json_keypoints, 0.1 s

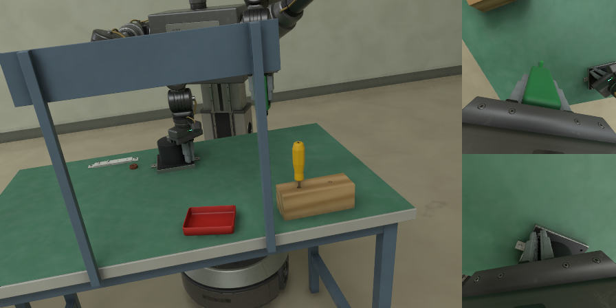R 393 43 34, 0 0 -100, 90 -43 0, 8. L 396 317 254, 0 0 -100, 0 -100 0, 42. Base. Camera 1487 617 575, -85 -33 -41, -31 94 -10
{"right": {"points": [392.5, 42.5, 153.9, 380.5, 48.6, 33.9, 405.5, 36.7, 34.0]}, "left": {"points": [396.2, 317.2, 374.3, 396.1, 285.8, 254.4, 396.1, 347.6, 254.2]}, "base": [0.0, 0.0, 0.000]}

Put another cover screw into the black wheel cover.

{"right": {"points": [391.9, 42.5, 152.0, 383.4, 47.0, 32.0, 401.5, 38.4, 32.0]}, "left": {"points": [396.0, 316.9, 375.4, 395.9, 291.4, 255.5, 395.9, 341.5, 255.3]}, "base": [0.1, 0.0, 0.000]}
